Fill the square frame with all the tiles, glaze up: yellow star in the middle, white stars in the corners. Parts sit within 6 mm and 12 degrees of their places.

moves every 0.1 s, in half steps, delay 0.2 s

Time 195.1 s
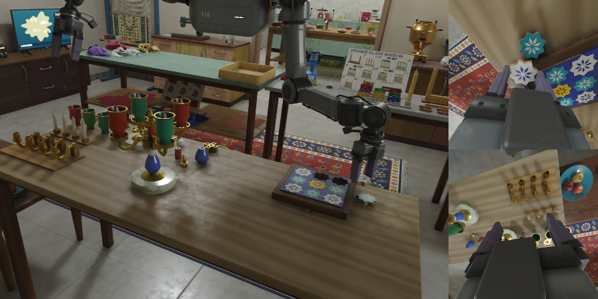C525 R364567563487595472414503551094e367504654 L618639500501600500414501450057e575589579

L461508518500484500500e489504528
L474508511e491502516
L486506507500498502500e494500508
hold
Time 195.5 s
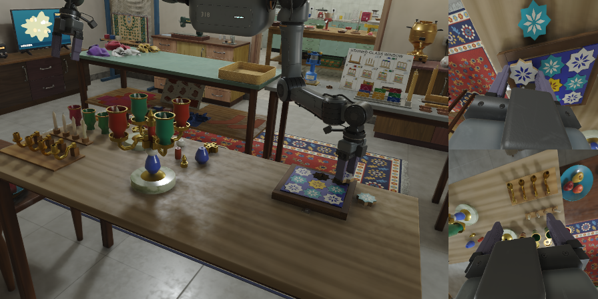C525 R364567563487595472414503551094e367504654 L609641505501600500424500435057e572589586

hold
hold
L500504498
L500510498
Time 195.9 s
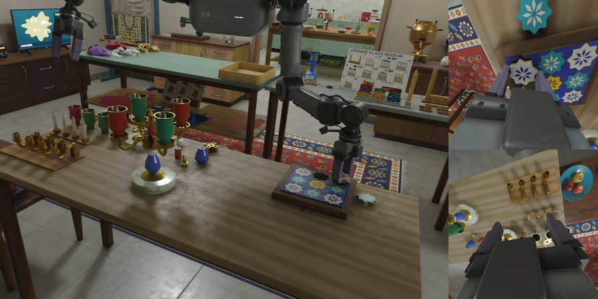C525 R364567563487595472414503551094e367504654 L608642505500600500425500434057e572589586

L500514500
L502514500
L502512500
L500510500
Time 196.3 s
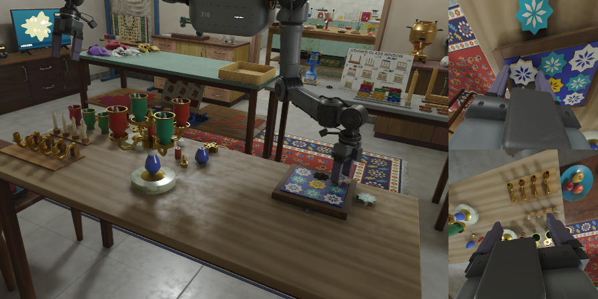C525 R364567563487595472414503551094e367504654 L608645505500600500424500434057e570589585

L500508500
L500504500500502500510
L500502500500502500505
hold
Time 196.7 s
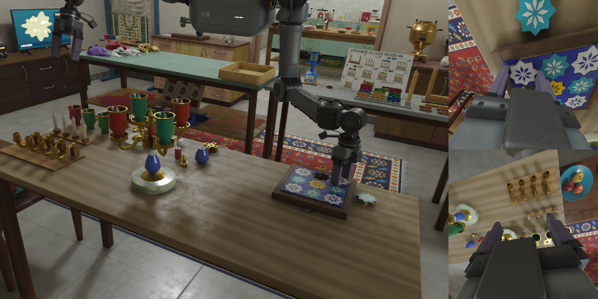C525 R364567563487595472414503551094e367504654 L608646505500600500424500435057e569590585

hold
hold
hold
hold
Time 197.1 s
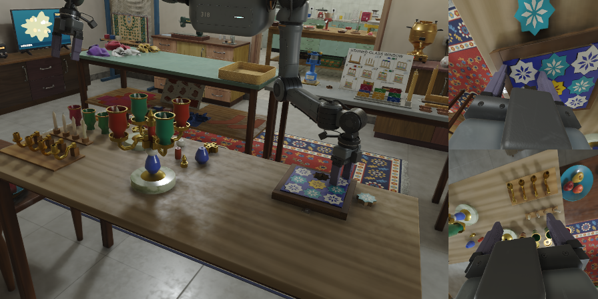C525 R364567563487595472414503551094e367504654 L608646505500600500424500435061e569590585

hold
L502490498
L508482492
L525482473500502500500
L542488452500506500507
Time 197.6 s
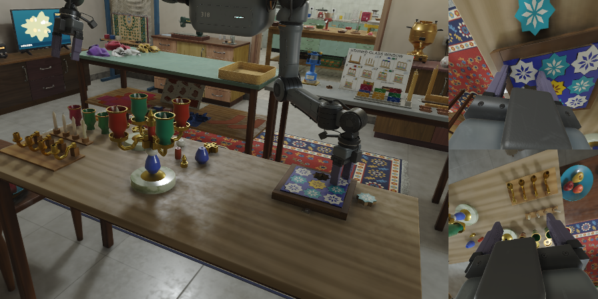C525 R364567563487595472414503551094e367504654 L608645505500600500424500435062e571589584

L551494440500508500500
L553500438500508500500
L546508448498508500500
L536514460498506498500
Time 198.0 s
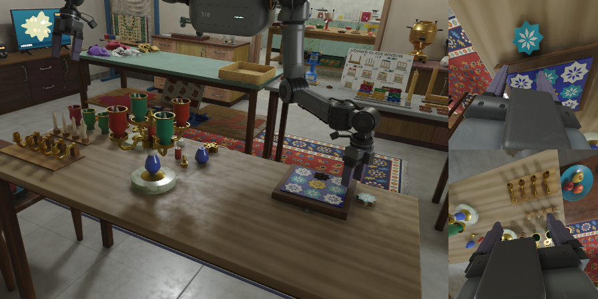C525 R364567563487595472414503551094e367504654 L617643494500600500421500439068e576587570

L521516475
L511512487500500500500
L504506496
hold
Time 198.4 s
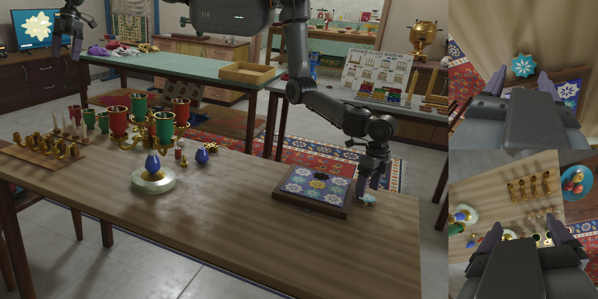C525 R364567563487595472414503551094e367504654 L624646486500600500419500441069e578585562

hold
L500500500
L500502500
L500510500
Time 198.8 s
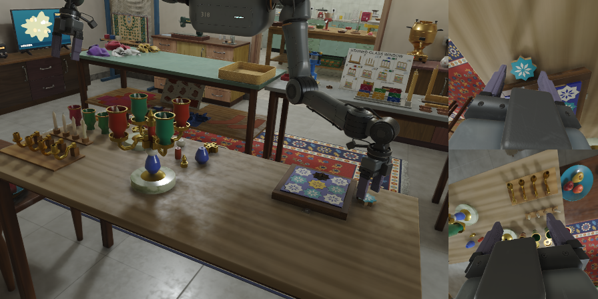C525 R364567563487595472414503551094e367504654 L624646486500600500419500441069e578585562

L500518500
L500518500
L500514500
hold
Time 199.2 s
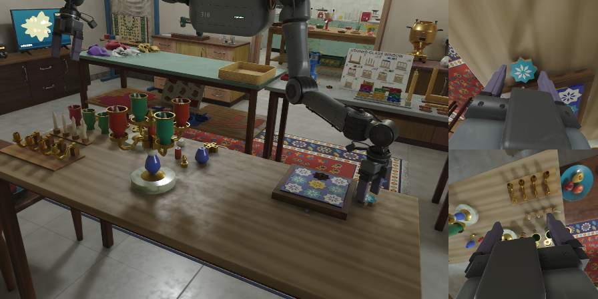C525 R364567563487595472414503551094e367504654 L624649486500600500419500441069e577584561

hold
L500500500500500500484
hold
hold
hold
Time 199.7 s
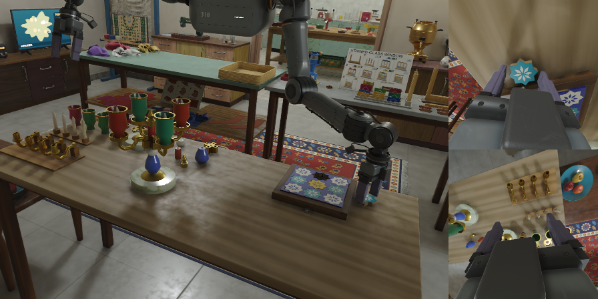C525 R364567563487595472414503551094e367504654 L624650486500600500419500441069e577584561

hold
hold
L500498500500500500495
L500490500
L500478500
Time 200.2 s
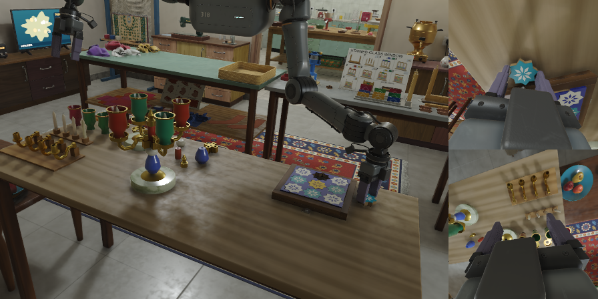C525 R364567563487595472414503551094e367504654 L624650486500600500419500441057e577584561

L494460506500500498500
L483446515498498498500
L458458536498496498500
L436478555498494498500
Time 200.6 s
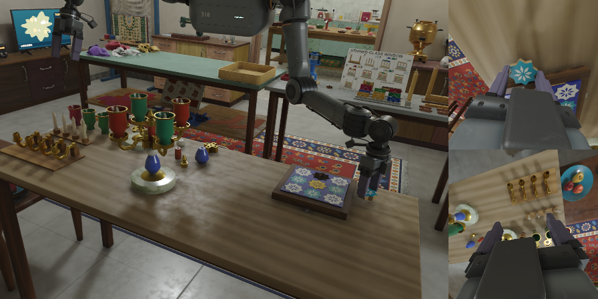C525 R364567563487595472414503551094e367504654 L623642488501600499419500441057e578586566

L425494565498494498500
L423500565498494498500
L429502559500494500500
L438502551500494502500
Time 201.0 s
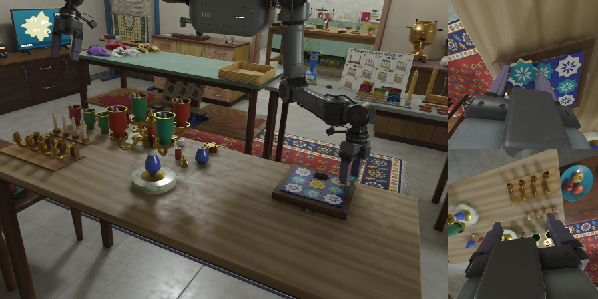C525 R364567563487595472414503551094e367504654 L607639501503600497422501437057e573589585

L450504540500496502500
L461508532502498502500
L475510521504498504500
L487508513504500504500
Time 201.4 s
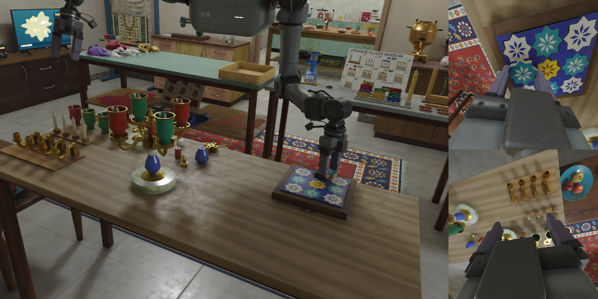C525 R364567563487595472414503551094e367504654 L595640511502600498424500435057e571589597

L494504504504500504500
L498502502502500502500
hold
hold
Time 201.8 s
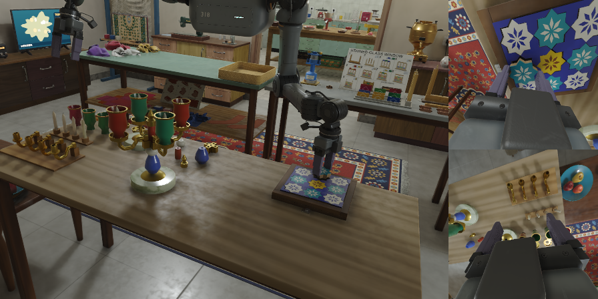C525 R364567563487595472414503551094e367504654 L593642512500600500424500434057e570589597

L500504500
L500510500
L500514498
L500514498
L500512500
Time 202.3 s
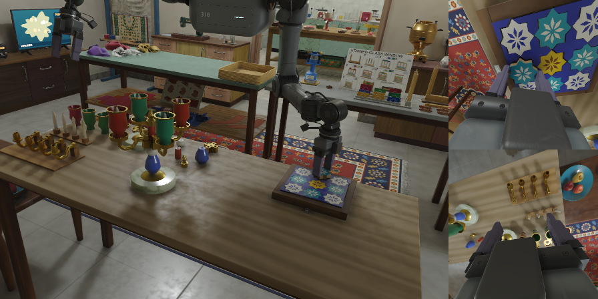C525 R364567563487595472414503551094e367504654 L593643512500600500424500435057e568589597

L500510502
L500508502
L500504500500500500510
L500502500500500500505
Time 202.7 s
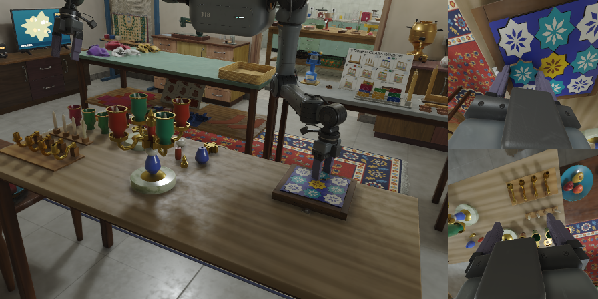C525 R364567563487595472414503551094e367504654 L593646512500600500424500434057e567589596

hold
L500500500
hold
hold
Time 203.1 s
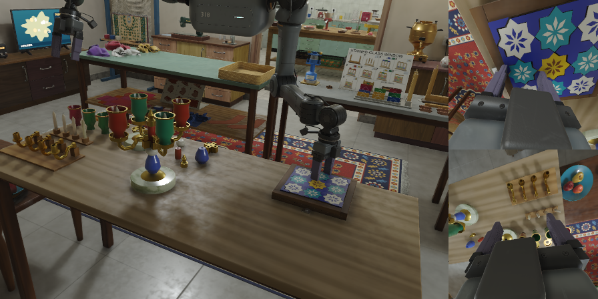C525 R364567563487595472414503551094e367504654 L593646512500600500424500434062e567589596

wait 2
L500490500
L500476500500500500532
L502454504496500496500
L503434514492500492500
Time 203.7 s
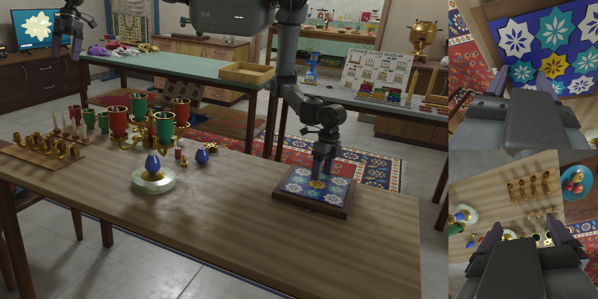C525 R364567563487595472414503551094e367504654 L593645512500600500424500435062e568589597

L500430544490500492500
L497436572490500492500
L496448588490500490500e521466609
L496458588490500492500e511458610
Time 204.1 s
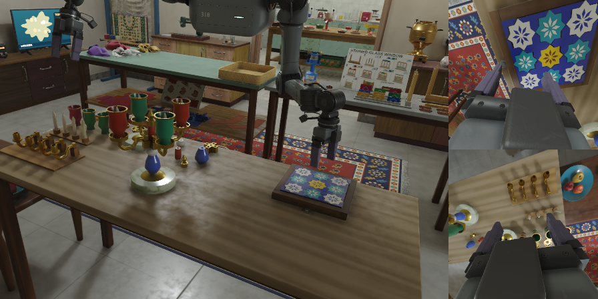C525 R364567563487595472414503551094e367504654 L593631519505600493424500434094e575586611

L497468576494500494500e498458590
L499476560498500496500e493464568
L498484540e494476542
L499490524e495486524
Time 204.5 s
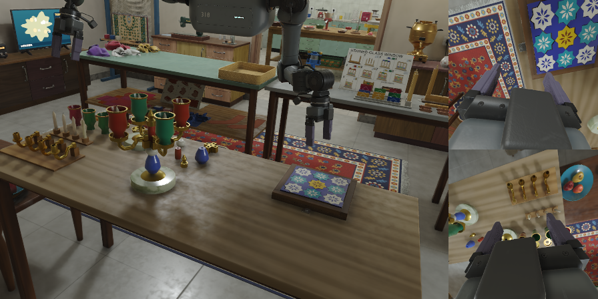C525 R364567563487595472414503551094e367504654 L593622537511599487424500435094e576577631

L498496510e498494510
L500498502e500498502
Le502500500
hold
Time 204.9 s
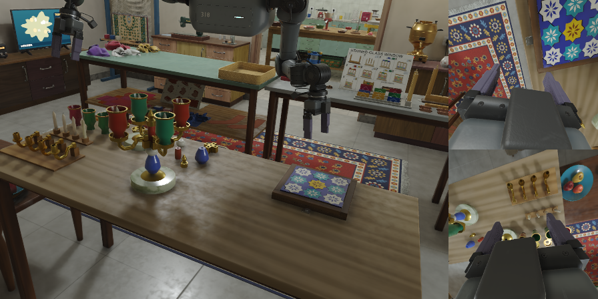C525 R364567563487595472414503551094e367504654 L592620541511599487424500435094e575575635

hold
hold
hold
hold
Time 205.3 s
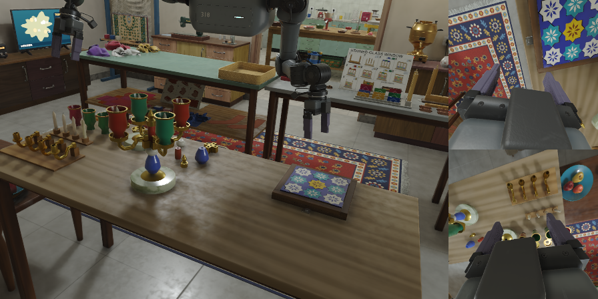C525 R364567563487595472414503551094e367504654 L592620541511599487424500435094e575575635

hold
hold
hold
hold
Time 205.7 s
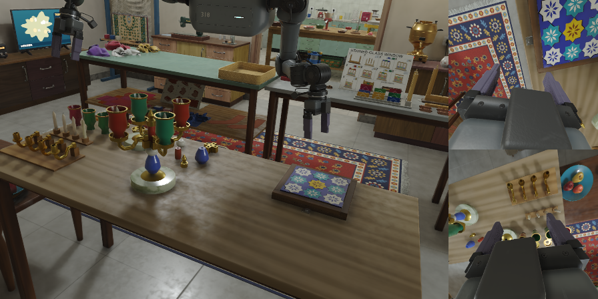C525 R364567563487595472414503551094e367504654 L592620541511599487424500435094e575575635

hold
hold
hold
hold
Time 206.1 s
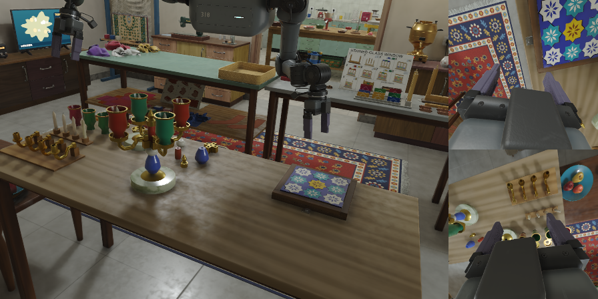C525 R364567563487595472414503551094e367504654 L592620541511599487424500435094e575575635

done
